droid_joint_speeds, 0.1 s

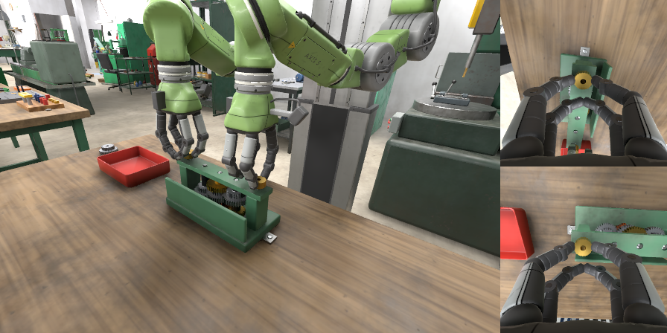R joints -12 -1 57 55 123 144 41, 524 -103 965, -1 0 -100, -6 100 0, 21, tips 19 -19 147, 18 18 146, -18 6 142, -18 -5 142. L joints -16 -4 61 54 124 142 -34, 512 74 966, 0 0 -100, 100 9 0, 22, tips 19 18 146, 18 -20 146, -18 -5 142, -18 6 142. Torso joints 792. Base. Camera 832 311 1176, -72 -54 -44, -61 79 3

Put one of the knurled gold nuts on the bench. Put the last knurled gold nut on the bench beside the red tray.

[-0.07, -0.21, 0.35, -0.21, 0.22, -0.24, -1.91, 0.95, 0.000, 0.000, 0.000, 0.010, 0.008, 0.008, 0.000, 0.000, 0.000, 0.000, 0.000, 0.000, 0.05, 0.30, -0.48, 0.29, -0.15, 0.19, 1.89, 0.94, 0.000, 0.000, 0.000, 0.000, 0.000, 0.000, 0.000, 0.000, 0.000, 0.000, 0.000, 0.000, 0.000, 0.000, 0.000, 0.00]
